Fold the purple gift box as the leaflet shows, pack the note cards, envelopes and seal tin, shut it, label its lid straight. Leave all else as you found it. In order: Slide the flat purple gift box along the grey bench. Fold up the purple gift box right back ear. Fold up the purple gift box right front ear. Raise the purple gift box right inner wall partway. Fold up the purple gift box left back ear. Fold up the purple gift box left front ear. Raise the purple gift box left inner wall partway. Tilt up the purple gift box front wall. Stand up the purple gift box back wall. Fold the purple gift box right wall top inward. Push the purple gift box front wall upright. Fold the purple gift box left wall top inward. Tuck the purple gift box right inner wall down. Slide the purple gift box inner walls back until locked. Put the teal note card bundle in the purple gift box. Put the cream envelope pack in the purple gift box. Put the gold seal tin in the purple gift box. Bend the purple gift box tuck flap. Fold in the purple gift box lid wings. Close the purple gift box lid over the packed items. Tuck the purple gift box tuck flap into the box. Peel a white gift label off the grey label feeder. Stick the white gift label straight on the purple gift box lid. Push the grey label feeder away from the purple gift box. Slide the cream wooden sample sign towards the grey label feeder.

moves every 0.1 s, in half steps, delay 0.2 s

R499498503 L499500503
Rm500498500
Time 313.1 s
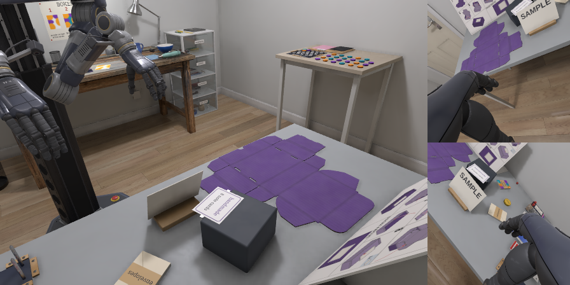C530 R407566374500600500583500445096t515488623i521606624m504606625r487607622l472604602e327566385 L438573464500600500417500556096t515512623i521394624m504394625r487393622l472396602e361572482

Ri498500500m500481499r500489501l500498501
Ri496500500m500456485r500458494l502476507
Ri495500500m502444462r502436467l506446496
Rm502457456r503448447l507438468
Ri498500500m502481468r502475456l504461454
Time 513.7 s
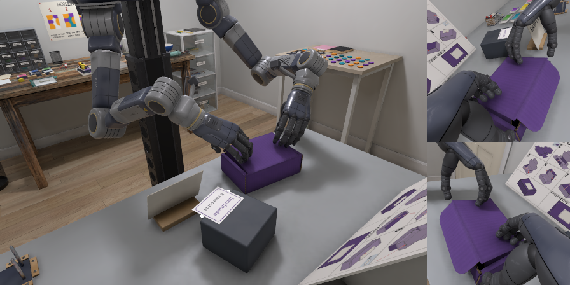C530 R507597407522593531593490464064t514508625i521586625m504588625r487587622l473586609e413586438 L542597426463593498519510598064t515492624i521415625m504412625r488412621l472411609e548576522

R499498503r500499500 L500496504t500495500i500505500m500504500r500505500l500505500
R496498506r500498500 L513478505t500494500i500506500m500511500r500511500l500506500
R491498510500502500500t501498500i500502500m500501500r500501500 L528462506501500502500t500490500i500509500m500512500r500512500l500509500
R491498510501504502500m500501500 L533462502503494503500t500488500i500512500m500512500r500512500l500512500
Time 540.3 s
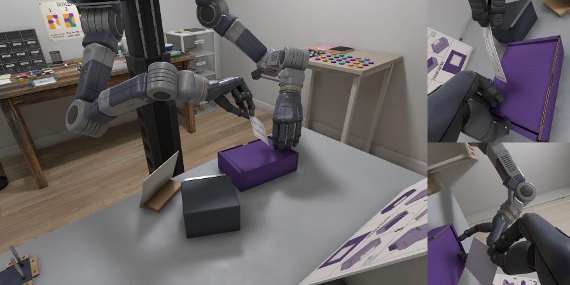C530 R518573413567572485559460570000t515542624i524546624m506548625r490543556l478542551e406577425 L542599420500600499531501595030t515476624i521431625m504431625r488430621l472428609e553568519

R508528493498494496500t504518492m498489493
R504532494498494496500
R497530497497496499500 Lt500500501
R489526500
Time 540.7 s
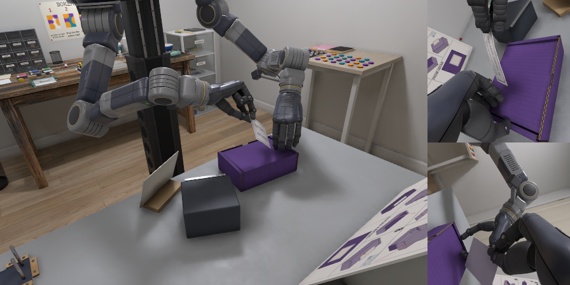C530 R519575412569571487557459572000t515542624i524546624m507548625r490543556l478542551e407578426 L542599420500600499531501595030t515476624i521431625m504431625r488430621l472428609e553568519

R482524503
R478524505t502520491
R478524505
R482524503m497489493 Lt500499501
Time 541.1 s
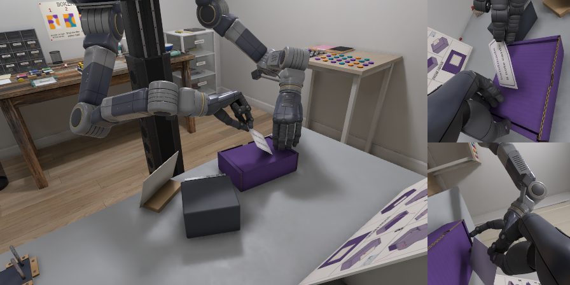C530 R517582412569571487555460573000t515542624i524546624m507548625r490543556l478542551e405581431 L542599420500600499531501595030t515476624i521431625m504431625r488430621l472428609e553568519

R484526502t503519492
R486528503500498500500
R488528503
R490526502500500500500
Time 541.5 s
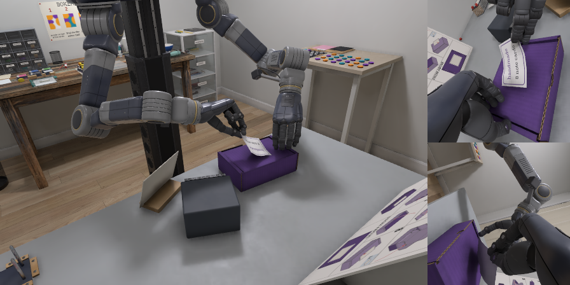C530 R512588413569571487555460573000t515542624i524546624m507548625r490543556l478542551e403584436 L542599420500600499531501595030t515476625i521431625m504431625r488430621l472428609e553568518

R492526501e492506512
R492524501t504520491m497488492
R494522502
R494520502
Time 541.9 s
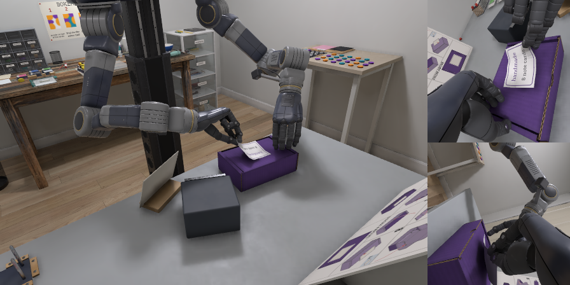C530 R511593413570571487554459573000t515542624i524546624m507548625r490543556l478542551e402586439 L542599420500600499531501595030t515475625i521431625m504431625r488430621l472428609e553568518

R494518500 Lt501500500
R496512502t506519492m498488493
hold
Lt501500500
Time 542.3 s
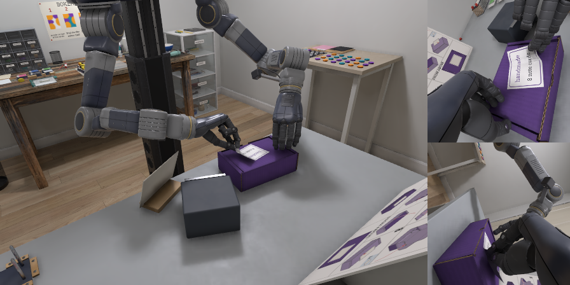C530 R509597414570570487554459573000t515542624i524546624m506548624r490543556l478542551e401587442 L542599420500600499531501595030t515476625i521431625m504431625r488430621l472428609e553568518

hold
Rt502519492m499489494
R503500501
R503496501t503519492
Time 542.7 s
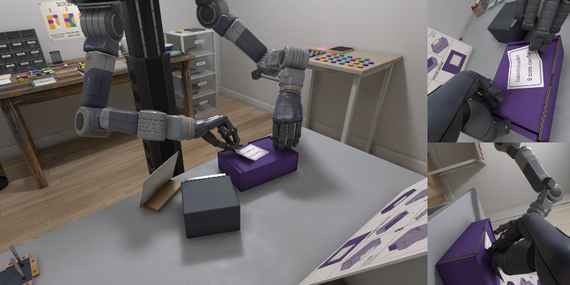C530 R509597414570570487554459573000t515542624i524546624m506547624r490543556l478542551e401587442 L542599420500600499531501595030t515476624i521431625m504431625r488430621l472428609e553568518

R502492499t504519492m500490494
R500490500
Rt503515494i497496498m501495496
Rt503516493
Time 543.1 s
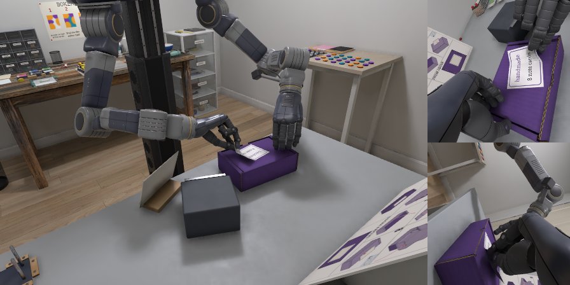C530 R509597414570571487554460573000t514543623i524545624m505547624r490543556l478542551e401587441 L542599420500600499531501595030t515476624i521431625m504431625r488430621l472428609e553568518

hold
Rt503518492i497490496m499490495
Lt500499500
R501498502500506500500
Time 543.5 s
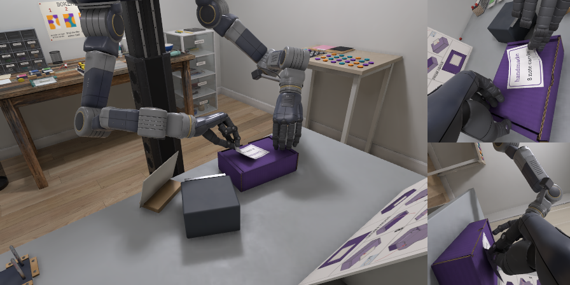C530 R509596414570571487555460573000t515543623i523547625m507549625r490543556l478542551e401587441 L542599420500600499531501595030t515476624i521431625m504431625r488430621l472428609e553568518

R502498504500514500500t502519492
R502500506500516500500 Lt499500500
R504500505501516502500
R504500505501516502500t503519492
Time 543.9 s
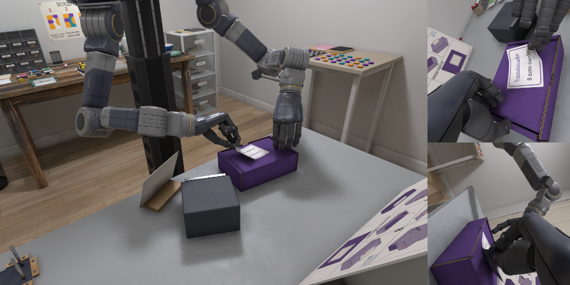C530 R510596414569570483559459570000t515542624i523547625m508548625r490543556l478542551e401589445 L542599420500600499531501595030t515476624i521431625m504431625r488430621l472428609e553568519

R504500505500514500500 Lt500500501
R504500505500514500500
R506500504500514500500 Lt500499501
R503500503500510500500
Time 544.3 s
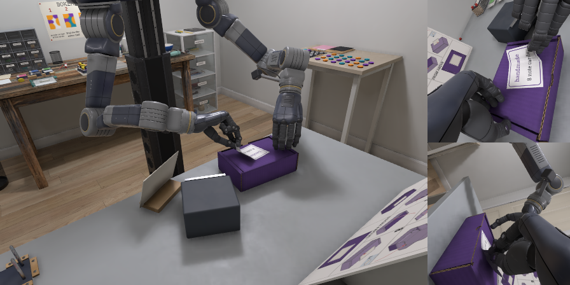C530 R510596414566571475567460563000t515542624i523547625m508548625r490543556l478542551e402591451 L542599420500600499531501595030t515476624i521431625m504431625r488430621l472428609e553568519

hold
hold
hold
Rt505519492m497489494
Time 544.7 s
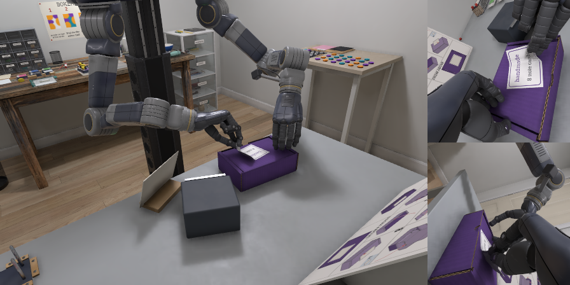C530 R511596415564571471571460558000t515542624i523547625m508548625r490543556l478542551e402592453 L542599420500600499531501595030t515476624i521431625m504431625r488430621l472428609e553568518

R502500499
Re495496493
hold
Rt502519492m497489493
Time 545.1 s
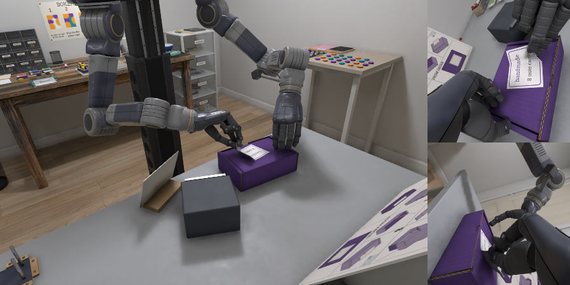C530 R511596415564571471570460559000t515542624i523547625m507548625r490543556l478542551e402592453 L542599420500600499531501595030t515476624i521431625m504431625r488430621l472428609e553568519

hold
hold
R500496500t504528486i495486493m496485490
R500492500t505531483i495484492m496483488
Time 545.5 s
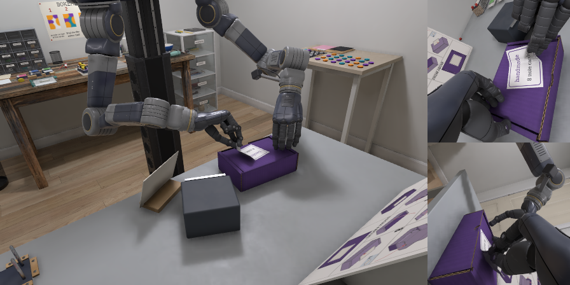C530 R511596415564571471570460558000t515542624i523547625m508548625r490543556l478542551e401592453 L542599420500600499531501595030t515476624i521431625m504431625r488430621l472428609e553568519

R500490500t505532483
R502488499
R502488499t505531483m498483489
R502490499
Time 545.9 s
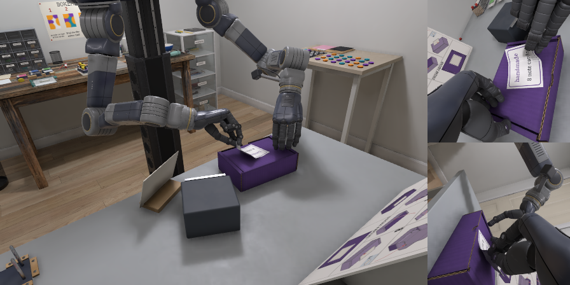C530 R511594415564571471571460558000t515543623i523546624m506548625r490543556l478542551e401591452 L542599420500600499531501595030t515476624i521431625m504431625r488430621l472428609e553568519

hold
R499498498
hold
hold
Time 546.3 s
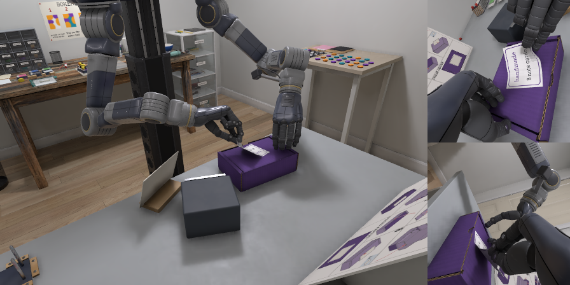C530 R511592415564571471570460559000t515544623i523546624m506548625r490543556l478542551e401591451 L542599420500600499531501595030t515476624i521431625m504431625r488430621l472428609e553568519

hold
R502498499
R502496499
R503494501
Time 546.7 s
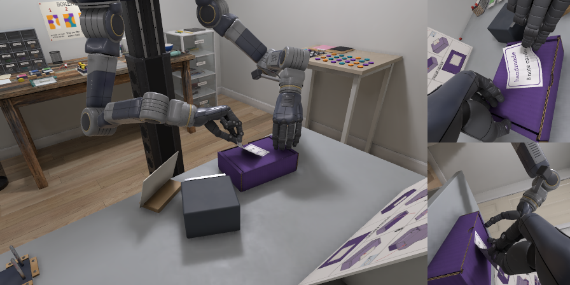C530 R511592415564571471570460559000t515544623i523546624m506548625r490543556l478542551e401591450 L542599420500600499531501595030t515476624i521431625m504431625r488430621l472428609e553568519

R503494501
R503494501
R504494498
R504494498
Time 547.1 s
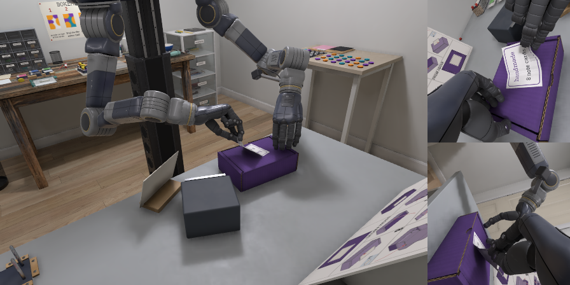C530 R511591415564571471570460558000t515544623i523546624m506548625r490543556l478542551e401591450 L542599420500600499531501595030t515476624i521431625m504431625r488430621l472428609e553568519

R502494499
Lt500500501
hold
hold
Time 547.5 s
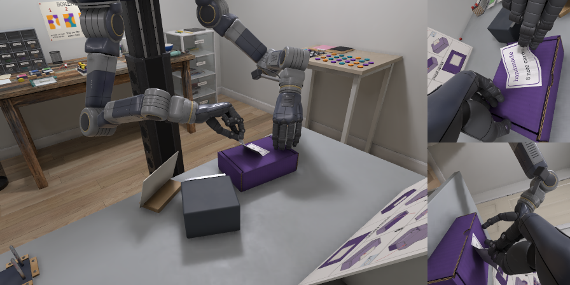C530 R512590415564571472570460559000t515544623i523546624m506548625r490543556l478542551e402590449 L542599420500600499531501595030t515476624i521431625m504431625r488430621l472428609e553568519

hold
hold
R500498500
R502496499
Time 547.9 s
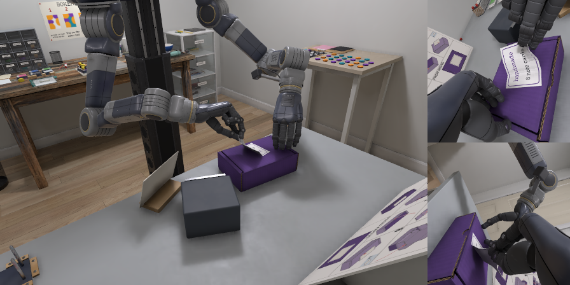C530 R512590415564571471570460558000t515544623i523546624m506548625r490543556l478542551e402590449 L542599420500600499531501595030t515476625i521431625m504431625r488430621l472428609e553568519

R502494499
R502494499
R502494499 Lt500500499
R502494499
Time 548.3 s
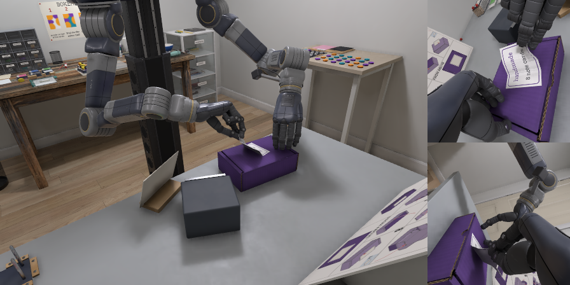C530 R512589415564571472570460558000t515544623i523546624m506548625r490543556l478542551e402590448 L542599420500600499531501595030t515476625i521431625m504431625r488430621l472428609e553568519

R502494499
R500492500499500498500 Lt500499500i500499501
R500492500
R501496502t505527486i495486493m498484490 Lt500494500i500502500m500501500
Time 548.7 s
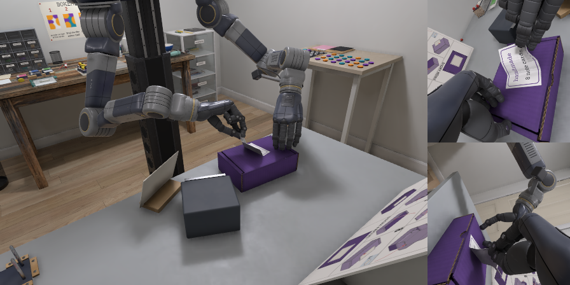C530 R513588415565571471570460559000t514544623i523546624m506548625r490543556l478542551e402590447 L542599420499600498531502595031t516476624i521431625m504431625r488430621l472428609e553569519

Rt504521490i496490495m499487492 Lt500490498i500505498m500503499
Rt504522490 Lt500489498i500506498
Rm498486491 Lt500492499i500503500m500501500
R500500500t503523489 Lt499503501i500496501m500498501
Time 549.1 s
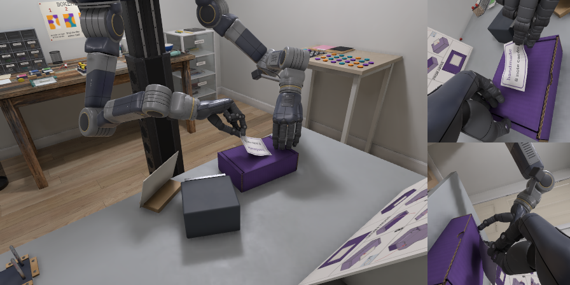C530 R513588415565571471570459559000t515544623i525545624m506548625r490543556l478542551e402590447 L542599420500600499531501595024t516473623i521435624m504433624r488430621l472428609e553568519

Rt501512495i497498499m500495496r500500501l501499501
R497504499t501510496i497499499m499496497r500499502 Lt499504501
R497508499t501512495i496497498m499495496l501499502 Lt499503501i500497500m500498500
R496508500t503525487i495488494m498487492 Lt499503501i500499500
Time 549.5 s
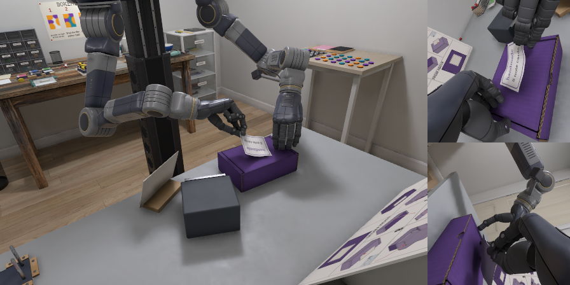C530 R513588415565571471570459559000t516545623i525548625m506549625r490543557l479541552e402590447 L542599420500600499531501595028t516475624i521432625m504432625r488430621l472428609e553568519

R496508500r500501499l500500499 Lm499499500
R496508500t504526487i495487494
R497508499t503526486i494487494m498484491r500501498 Lt499503501
R497506499t503526486i494489495m498486491l500501499
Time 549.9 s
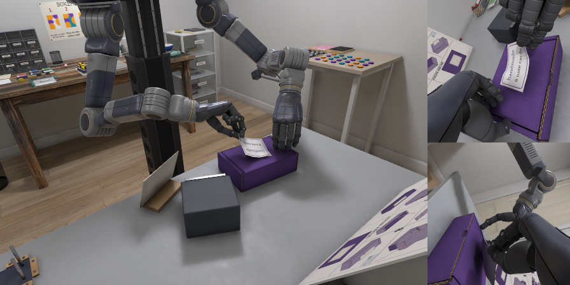C530 R512590415565571471570459559000t516546623i526547624m507550625r490543557l478541552e402590449 L542599420500600499531501595030t515476624i521431625m504430625r488430621l472428609e553568518

Lt498502501
R500500500t501515493i496494497m499492495r500500501l500500501
Rt504527485i494487493m499486491
R502498499r499500500l501500500
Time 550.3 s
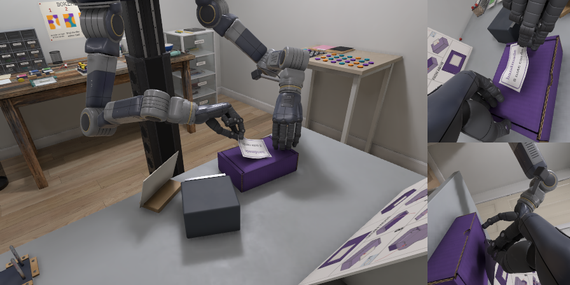C530 R512590415565571471570459559000t515547622i525548625m505549625r490543556l478542551e402591449 L542599420500600499531501595030t515476624i521431625m503430625r488430621l472428609e553568518

R504494500496496500500m500486491 Lt499503501
R506488500491492499500t502519489i494489495m499492495r500500499
R506484500489490500500t502516491i494490495m500495497
R507484501489490500500t502515492m500496498
